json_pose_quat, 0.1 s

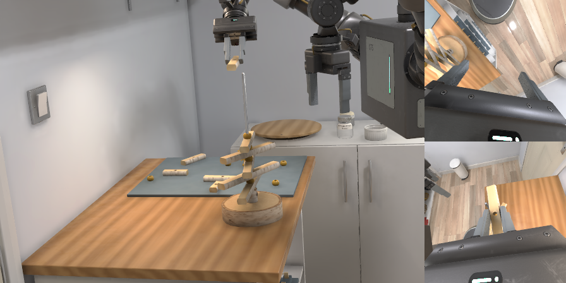R 518 18 412, 16 69 -71, 97 -23 0, 24. L 341 261 321, 0 0 -100, -34 94 -1, 110. Base. Camera 702 1667 611, -6 -97 -24, -99 9 -8
{"right": {"position": [0.518, 0.018, 0.412], "rotation": [0.237, -0.724, -0.574, -0.300], "gripper": 0.024}, "left": {"position": [0.341, 0.261, 0.321], "rotation": [0.001, -0.174, 0.985, -0.002], "gripper": 0.110}, "base": [0.000, 0.000, 0.000]}

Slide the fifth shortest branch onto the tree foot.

{"right": {"position": [0.521, 0.023, 0.412], "rotation": [0.238, -0.723, -0.573, -0.303], "gripper": 0.000}, "left": {"position": [0.341, 0.259, 0.322]}}
